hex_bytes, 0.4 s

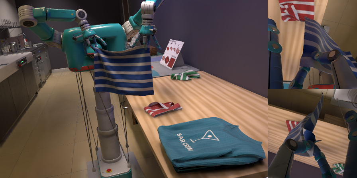R -254 164 1481, 31 94 -12, 37 0 93, 0, tips 0 -6 120, 75 0 122, 0 2 119, -76 0 121. L 52 175 1370, -13 99 6, -36 1 -93, 0, tips 0 6 120, 81 0 120, 0 -2 119, -82 0 119. Base. Camera 1357, -3 29 96, 99 11 0

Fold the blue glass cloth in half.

8048087FC800800800FFF8008008008008008008008008008008008007FA7F87FD800800800FFF800800800800800800800800800800800800324800800
